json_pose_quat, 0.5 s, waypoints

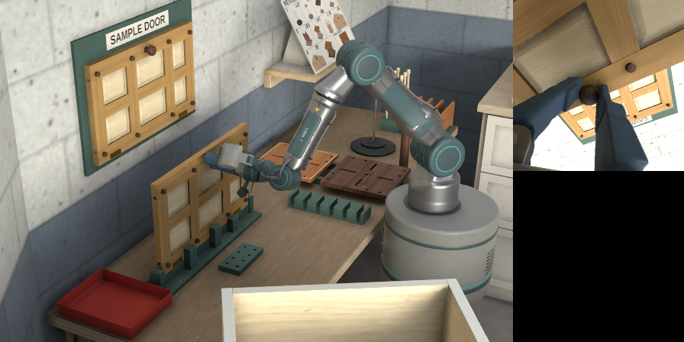R 615 346 322, 100 -3 2, 1 74 68, 28. Base. Camera -473 2214 1310, 40 -81 -43, -90 -45 0
{"arm": {"position": [0.615, 0.346, 0.322], "rotation": [0.669, 0.265, 0.649, 0.249], "gripper": 0.028}, "base": [0.000, 0.000, 0.000]}

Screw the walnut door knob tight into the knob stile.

{"arm": {"position": [0.614, 0.332, 0.326], "rotation": [0.448, 0.569, 0.419, 0.548], "gripper": 0.022}}
